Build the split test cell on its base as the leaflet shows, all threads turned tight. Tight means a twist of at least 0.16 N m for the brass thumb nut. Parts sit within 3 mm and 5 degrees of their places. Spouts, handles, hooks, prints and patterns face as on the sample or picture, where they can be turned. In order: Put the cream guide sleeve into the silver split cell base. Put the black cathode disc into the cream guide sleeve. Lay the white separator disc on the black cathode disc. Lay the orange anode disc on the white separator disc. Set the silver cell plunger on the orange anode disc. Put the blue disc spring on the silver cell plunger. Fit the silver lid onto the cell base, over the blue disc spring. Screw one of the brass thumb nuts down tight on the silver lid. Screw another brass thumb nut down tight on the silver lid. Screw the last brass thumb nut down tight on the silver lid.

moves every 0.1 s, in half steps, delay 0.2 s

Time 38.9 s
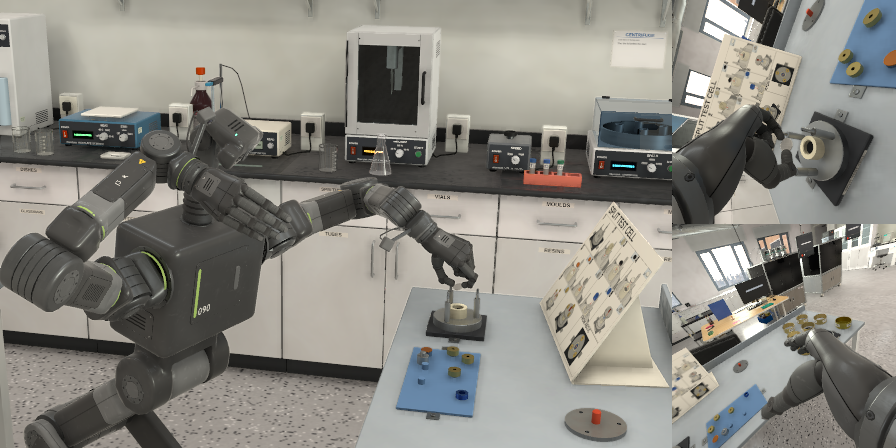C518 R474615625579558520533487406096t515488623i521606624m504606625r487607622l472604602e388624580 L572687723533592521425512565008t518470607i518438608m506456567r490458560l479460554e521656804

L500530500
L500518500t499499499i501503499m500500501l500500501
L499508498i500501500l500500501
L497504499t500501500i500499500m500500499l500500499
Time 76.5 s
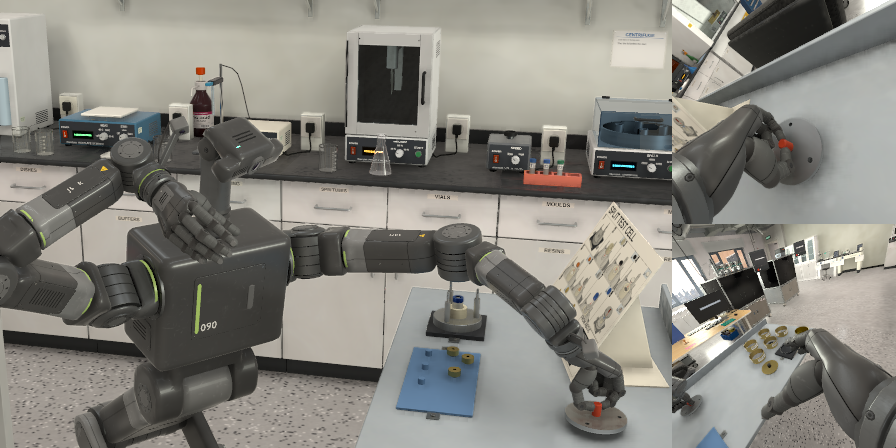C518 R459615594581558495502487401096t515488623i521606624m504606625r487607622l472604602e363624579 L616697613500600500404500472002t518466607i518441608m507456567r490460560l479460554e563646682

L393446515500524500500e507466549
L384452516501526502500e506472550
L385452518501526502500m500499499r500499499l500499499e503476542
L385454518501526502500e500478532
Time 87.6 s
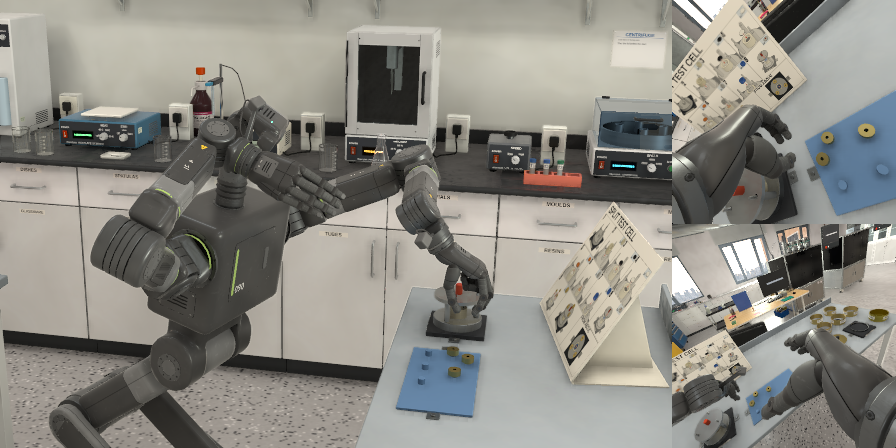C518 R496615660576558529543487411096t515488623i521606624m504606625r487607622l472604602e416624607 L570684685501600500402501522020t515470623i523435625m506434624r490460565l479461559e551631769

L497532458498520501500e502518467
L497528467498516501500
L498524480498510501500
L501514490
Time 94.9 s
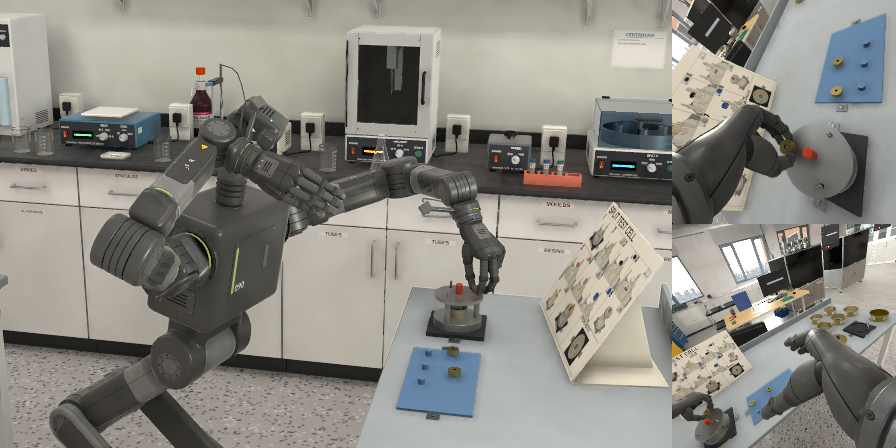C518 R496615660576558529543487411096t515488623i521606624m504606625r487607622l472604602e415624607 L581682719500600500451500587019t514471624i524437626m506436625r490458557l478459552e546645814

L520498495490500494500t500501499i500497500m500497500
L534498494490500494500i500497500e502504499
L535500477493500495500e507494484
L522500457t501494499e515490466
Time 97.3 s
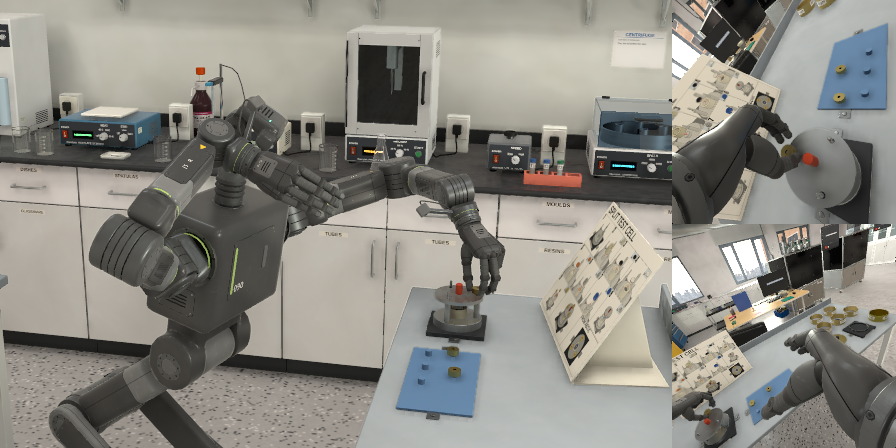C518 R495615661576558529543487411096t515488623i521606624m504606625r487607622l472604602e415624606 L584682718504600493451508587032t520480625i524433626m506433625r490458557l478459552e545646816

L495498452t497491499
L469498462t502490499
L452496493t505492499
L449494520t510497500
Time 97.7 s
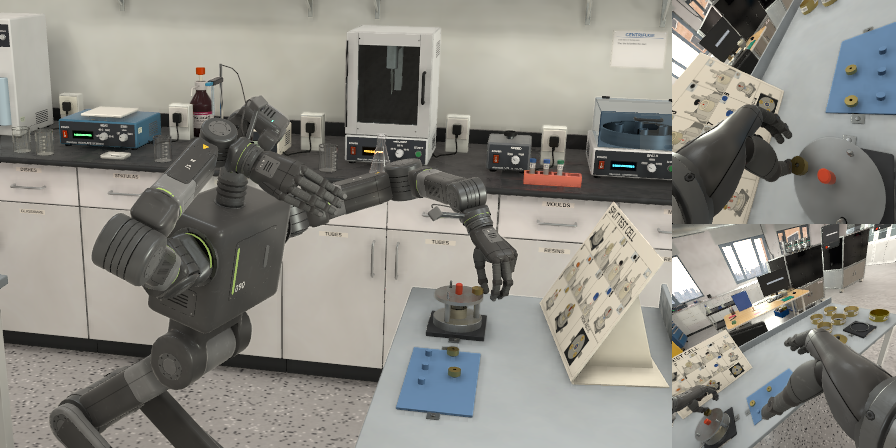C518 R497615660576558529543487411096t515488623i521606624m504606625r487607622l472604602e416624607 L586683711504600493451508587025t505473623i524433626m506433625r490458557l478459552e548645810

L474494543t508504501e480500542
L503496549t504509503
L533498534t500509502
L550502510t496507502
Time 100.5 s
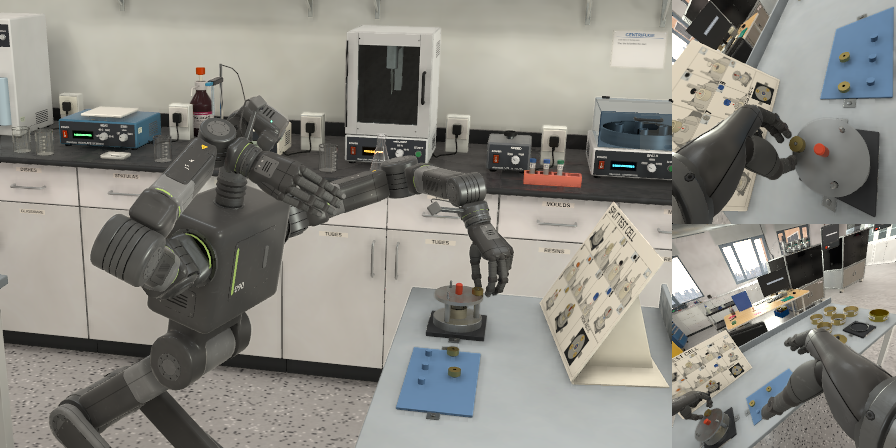C518 R496615660576558529543487411096t515488623i521606624m504606625r487607622l472604602e416624606 L585683722500600500451500587027t515474624i524433625m506432625r490459565l479461559e546645815

L453496462
L486496469
L529498495
L555498524
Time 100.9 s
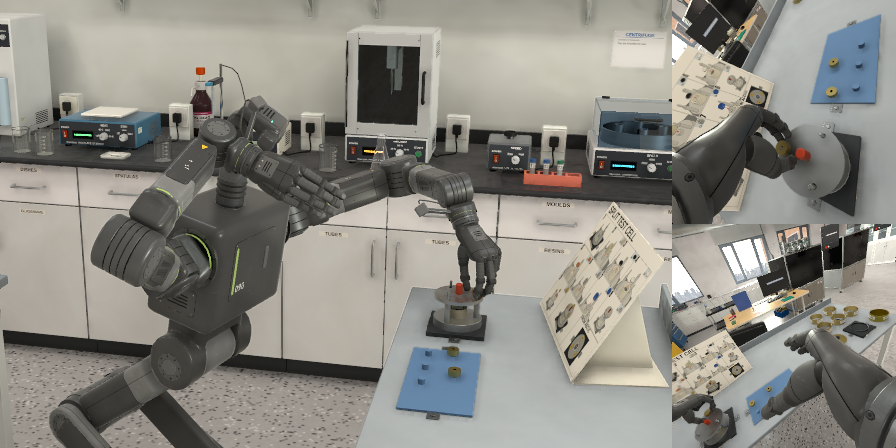C518 R496615660576558529543487411096t515488623i521606624m504606625r487607622l472604602e416624607 L578683717500600500451500587027t515474625i524432626m506432625r490460566l479461559e546644813

L541498539
L507498533
L464498505
L442496476e498488501
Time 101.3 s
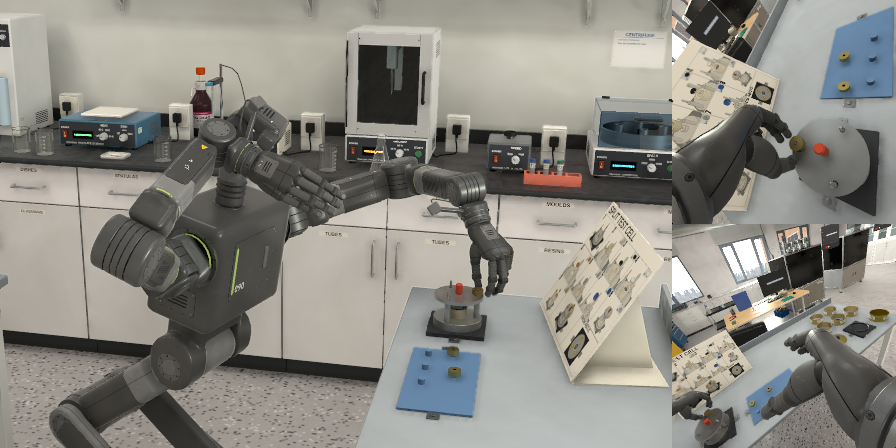C518 R496615660576558529543487411096t515488623i521606624m504606625r487607622l472604602e416624607 L585683722500600500451500587027t515474625i524432626m506432625r490460566l479461559e546645815

L453498462
L484498468
L510498490
L521498509t500496500i500503500m500503500
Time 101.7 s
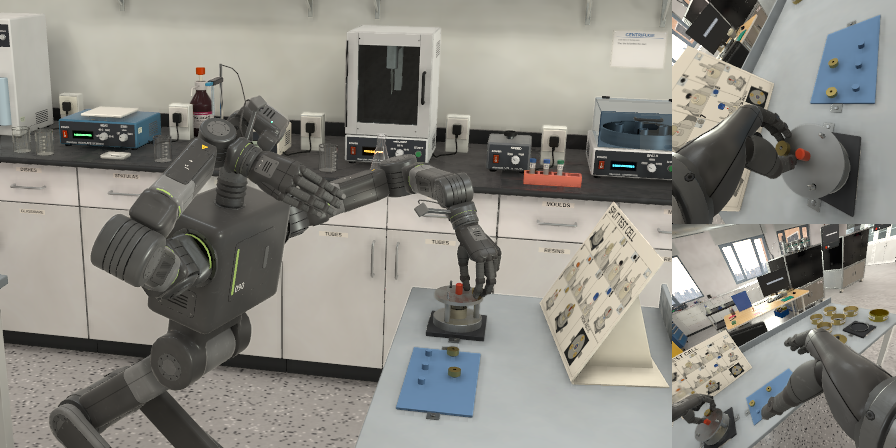C518 R496615660576558529543487411096t515488623i521606624m504606625r487607622l472604602e416624607 L578683717500600500451500587027t515474625i524432626m506432625r490460566l479461559e546643813

L514500517t500494500i500506500m500505500
L505500516t500499500m500505500
Li500506500m500505500
L498498504t499497499i500502500m500501500
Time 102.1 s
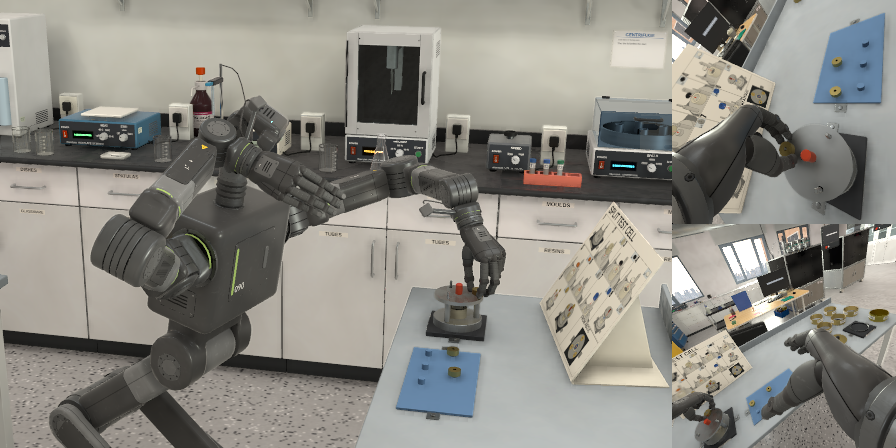C518 R496615660576558529543487411096t515488623i521606624m504606625r487607622l472604602e416624607 L581683719500600500451500587021t516472625i524437626m506436625r490460566l479461559e546644814

Lt500486496i498506497m500505497r500500499l500500499
Lt502475492i498511496m499510495r500500497l500500497
Lt504468487i497516494m499515493
L498496501500508500500t504470488r500500497l501499497
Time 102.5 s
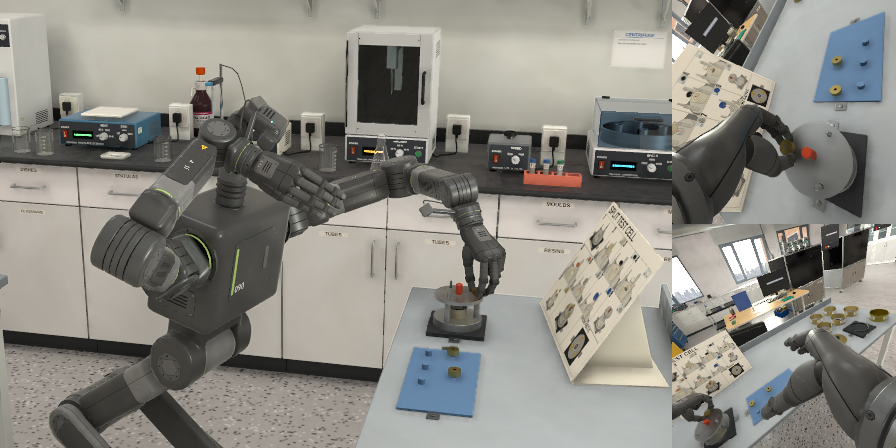C518 R496615660576558529543487411096t515488623i521606624m504606625r487607622l472604602e416624607 L581683719500600500451500587017t515469624i524438625m506437625r490460564l479461558e546644814

L498498501500524500500t502478492i497513495m500511495r500500497
L498498501500538500500t502480493i498512496m500510496l501499498
L498498501500544500500r500499497l500500498
L498498501500544500500t501478492i498513495m500511495l500500498
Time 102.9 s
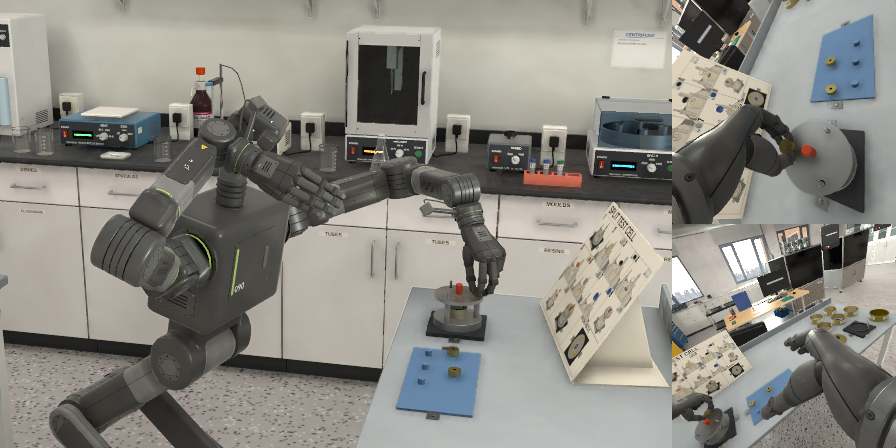C518 R496615660576558529543487411096t515488623i521606624m504606625r487607622l472604602e416624607 L581683719500600500463500593016t516469624i524438625m505437625r490460561l479460555e546645814

L497498499498546501500t500480493i498513496m500510496r500499497l500500498e508508486
L497498499500546500500l500499498
L497496499500544500500t499477491i498514495r500499498
L497498499499538498500t499474489i497516494m500511495l500499499
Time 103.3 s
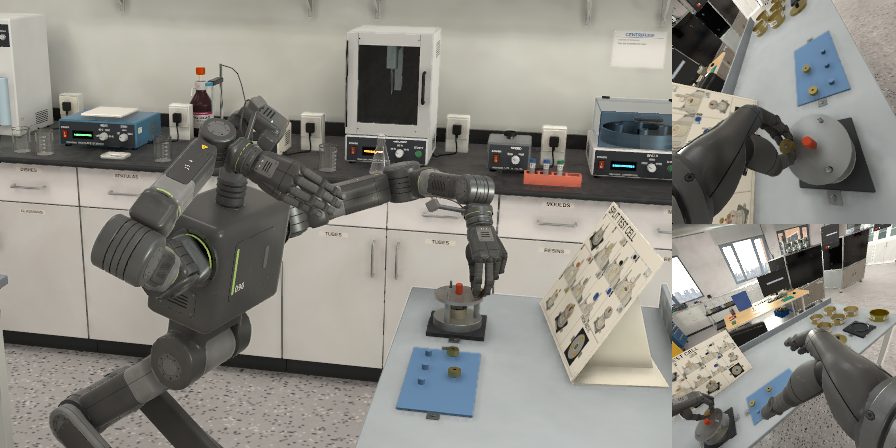C518 R496615660576558529543487411096t515488623i521606624m504606625r487607622l472604602e416624607 L581683719500600500492500600016t518469624i524438626m505438625r490459557l478459552e548647812

L497498499499528498500t499471488i497517494m500512495r500499499
L497496499500520500500r500499499
L497496499500516500500
L497498499500516500500t498471488m501512494
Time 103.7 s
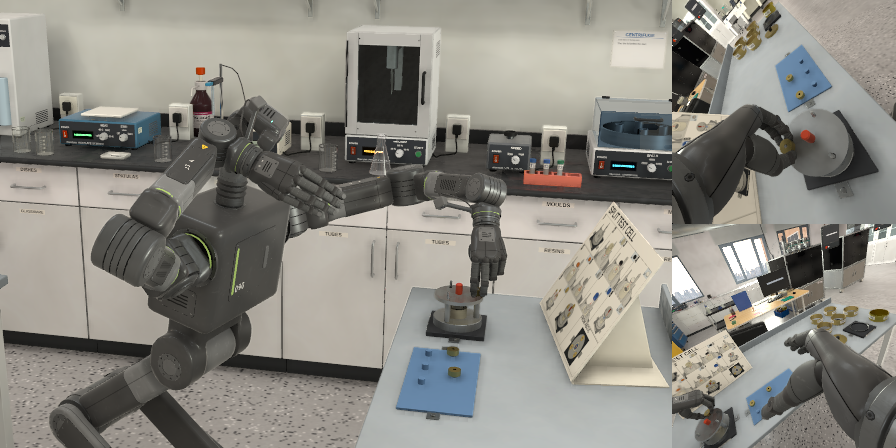C518 R496615661576558529543487411096t515488623i521606624m504606625r487607622l472604602e416624607 L581683719500600500512500599015t518468624i525438625m505439625r490458556l478458551e549649809

L497498499500516500500
L497496499500516500500
L497496499500516500500t496471488i496515494
L497498499500516500500
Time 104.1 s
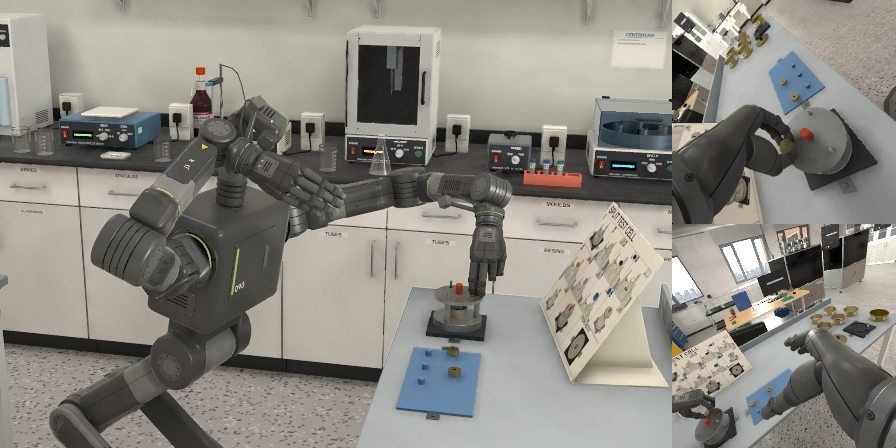C518 R496615660576558529543487411096t515488623i521606624m504606625r487607622l472604602e415624607 L581683719500600500522500598015t519469624i525439625m506439625r490457556l478458551e550649806

L497498499500516500500e503496489
L497498499500516500500
L497496499500516500500
L497498499500516500500
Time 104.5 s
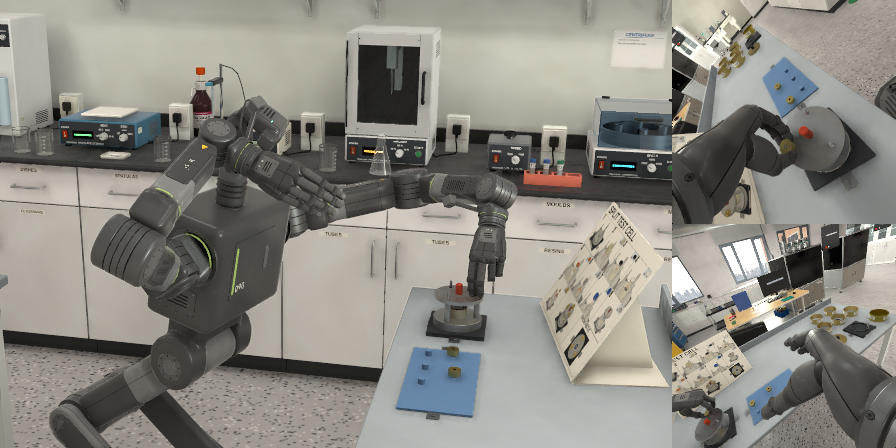C518 R496615660576558529543487411096t515488623i521606624m504606625r487607622l472604602e415624607 L581683719500600500532500595015t519469624i525439625m506439624r490457556l478458551e551649804

L497498499499514498500t494471487m500511495
L497498499499514498500
L497498499500496500500
hold
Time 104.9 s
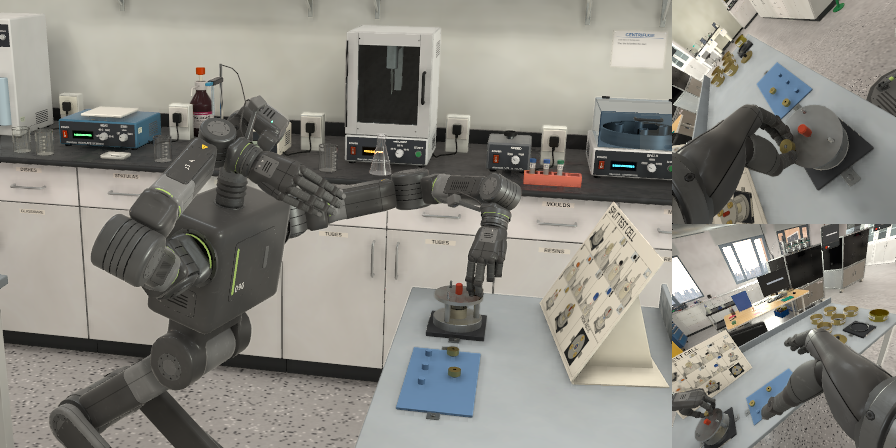C518 R496615660576558529543487411096t515488623i521606624m504606625r487607622l472604602e416624607 L581683719500600499540501592015t519468624i525439625m505439625r490457556l478458551e552649802

hold
hold
Lt494471488m500512495
L499496498500496500500t496485495i498508497m500506497
L499496498500486500500t501500500i500500501m501500500
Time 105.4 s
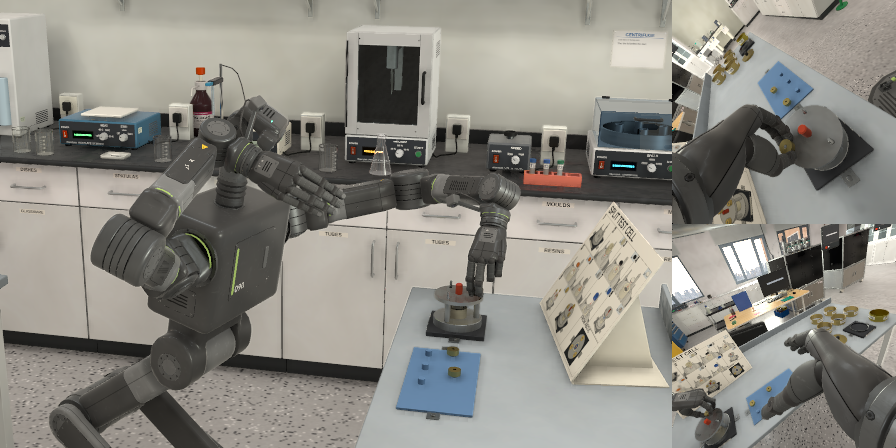C518 R496615661576558529543487411096t515488623i521606624m504606625r487607622l472604602e416624607 L581683719500600500537501593015t518469624i525439625m505438625r490457556l478458551e552649803

L500498500500470500500t500501500i500499500m500499500
L498498501500450500500t500501500i500499500m500498500
L498498501500438500500t499501499i500498499m500498500e482486541
L498496501500430500500i500497500m500497500
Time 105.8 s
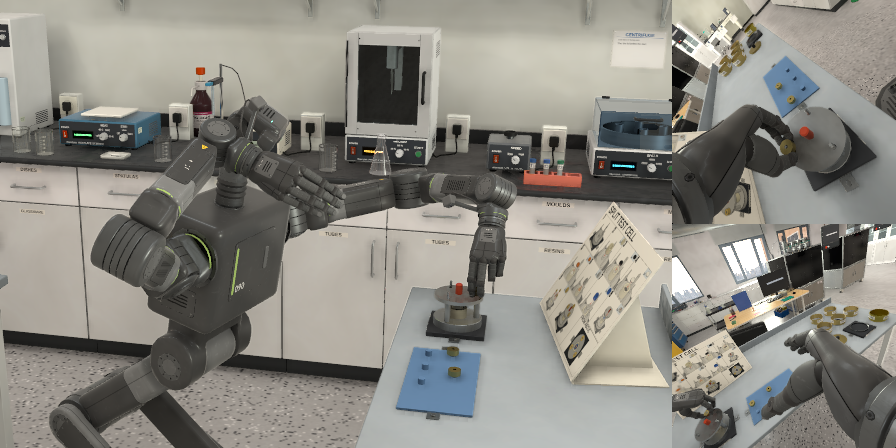C518 R496615660576558529543487411096t515488623i521606624m504606625r487607622l472604602e416624607 L581683719499600500519500598020t518472625i525437626m505437625r490457556l478458551e550649807

L498496501500428500500t500502500i500497500m500497500
L496498500500430500500t500502500m500499500
L497498499500438500500t498496501i499506500m501504501r500502510l501503509
L498496501499452498500i499506500m501504501
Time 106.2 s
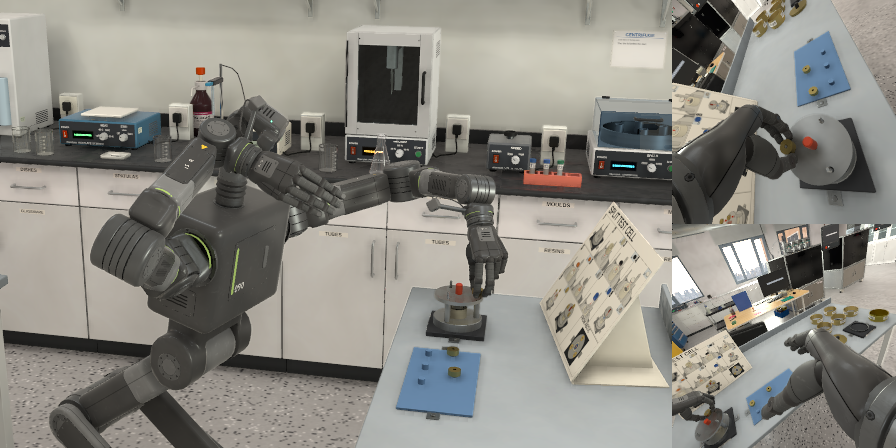C518 R496615660576558529543487411096t515488623i521606624m504606625r487607622l472604602e415624607 L581683719499600500473500596025t517474624i525434625m505434625r490457556l478458551e547646813

L498496501501468497500t498495500i499506500m501505500
Lt499497499i499502499m500502499
L498498501t501486496i498508497m499507497r500500499l500499499
Lt503475491i497513495m499512494r500500497l501500497
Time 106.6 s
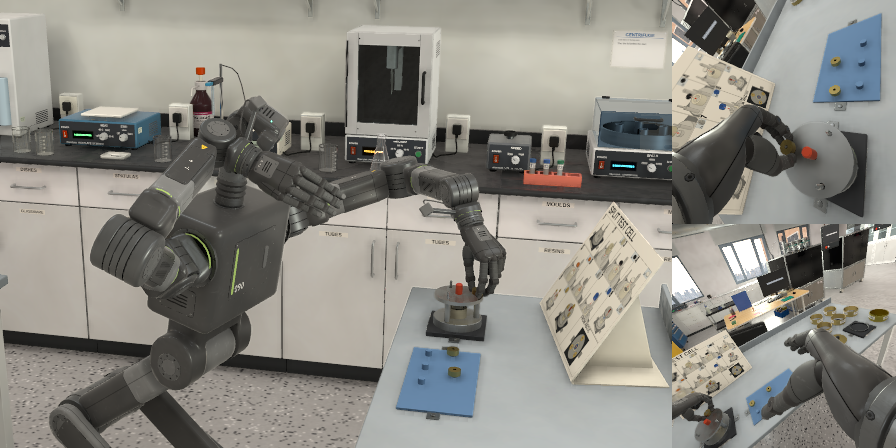C518 R496615660576558529543487411096t515488623i521606624m504606625r487607622l472604602e415624606 L581683719500600500451500587019t515472625i524438626m507437626r490459566l479461560e546644814

Lt504468487i497516494m499515493l501500497
L498496501500502500500i497516494r500500497l501500497
L498496501500516500500t503473489i498515494m500512494r500500497
L498496501500530500500t502479493i498513496m500510496l500500498e502502496
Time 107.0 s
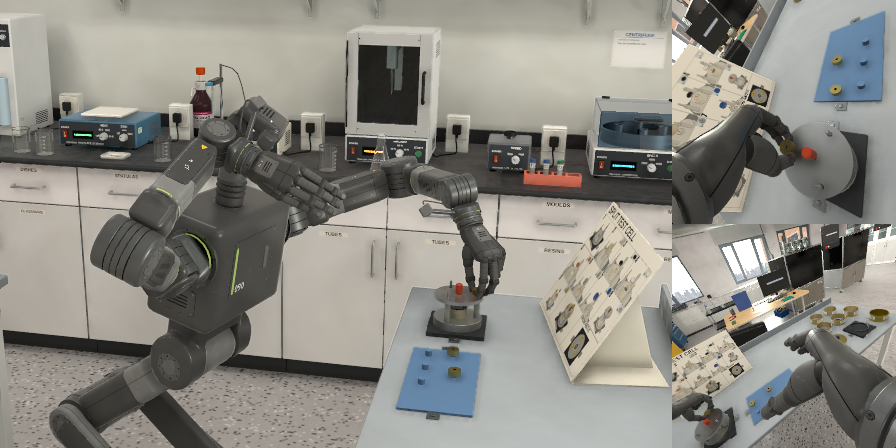C518 R496615660576558529543487411096t515488623i521606624m504606625r487607622l472604602e416624607 L581683719500600500452500587016t516469624i524439625m505438625r490459562l479461556e546644814

L498496501500540500500r500500497l500500498
L498496501500542500500l500500498
L498496501500542500500r500499497l500499498
L498498501500540500500
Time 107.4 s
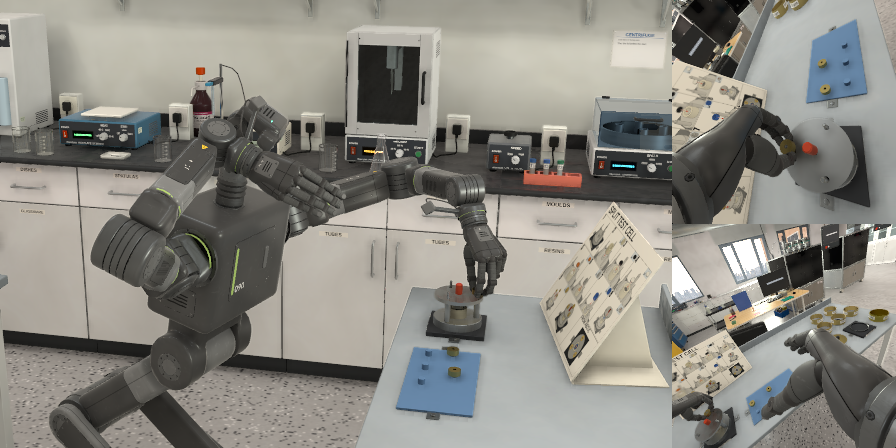C518 R496615660576558529543487411096t515488623i521606624m504606625r487607622l472604602e416624607 L581683719500600500473500596016t517470624i524438626m505438625r491460559l479461554e547646813

L498496501500542500500
L498498501500542500500t500478492m500509496r499499499l500499499
L498498501500542500500e510502478
L498496501500540500500
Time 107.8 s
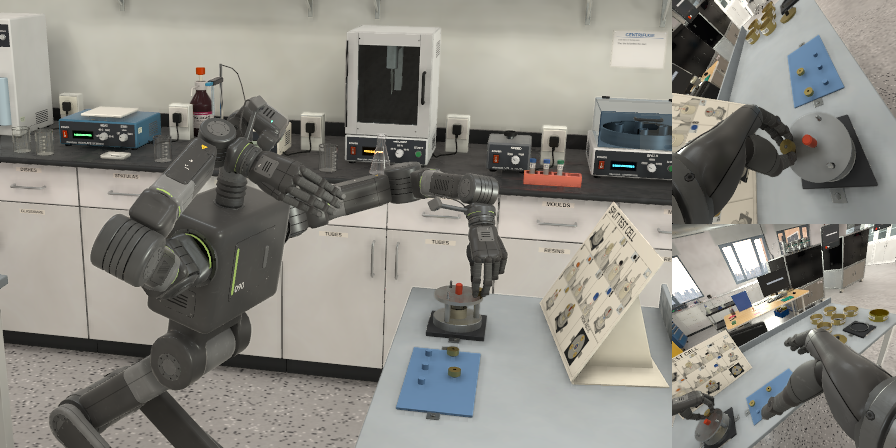C518 R496615660576558529543487411096t515488623i521606624m504606625r487607622l472604602e415624607 L581683719500600500500500600016t517470624i524438626m505439625r490458557l479460552e549648810

L500496500500526500500r500499499l500499499
hold
L498496501500502500500
Lt500476491i497515494m500511495
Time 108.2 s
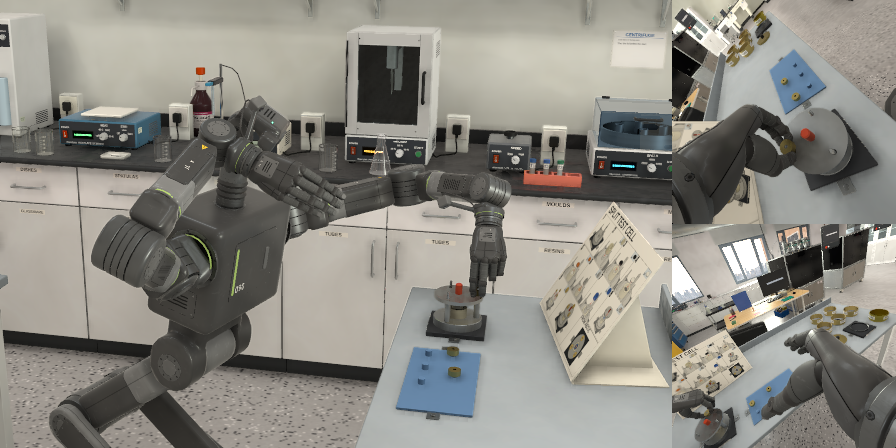C518 R496615660576558529543487411096t515488623i521606624m504606625r487607622l472604602e416624607 L581683719500600500519500598016t517470624i524438626m505439625r490457556l478458551e550648807

hold
Lt500487497i499507498m500505498
Lt501500500i501500500m499500500
L498494501t500501500i500499500m500499500
L498494501t500501500i500498500m500498500
Lt500501500i499498500m500498500
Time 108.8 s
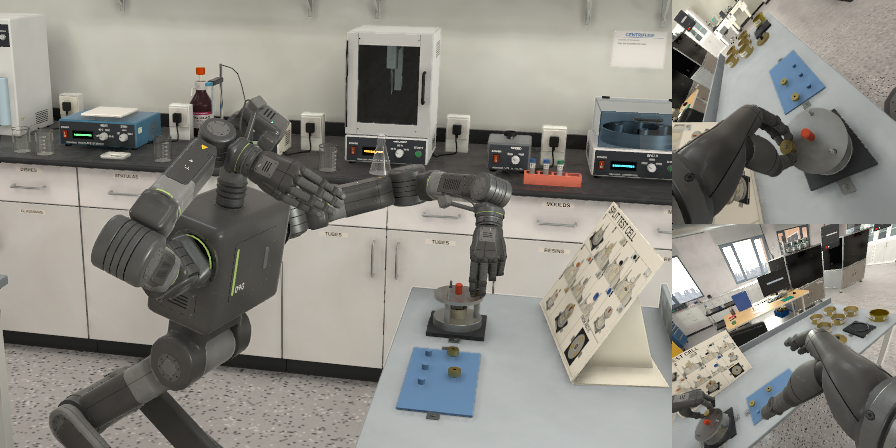C518 R496615660576558529543487411096t515488623i521606624m504606625r487607622l472604602e416624607 L581683719500600500519500598019t517471625i525437626m505437626r490457556l478458551e550648807

Lt500502500i500498500m500498500
Lt500503500i500497500m500497500
Lt499502500i500496500r500501502l500501501
Li500498500m501498500r500503503l501503503
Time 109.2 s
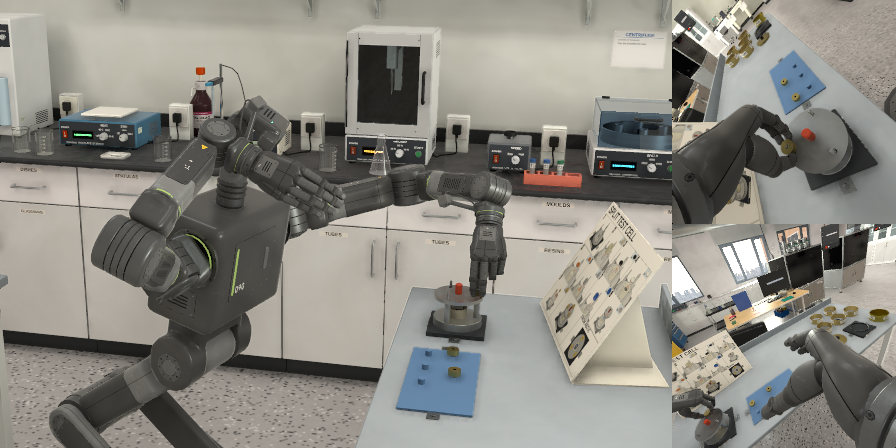C518 R496615660576558529543487411096t515488623i521606624m504606625r487607622l472604602e416624607 L581683719500600500519500598024t517474625i524434626m505434626r490457556l478458551e550648807

L497498499500498500500t499500500r500502506l500501504
L497498499500492500500r500501504l500501503
L498496501500480500500
L499496503500458500500r500500502l500500503
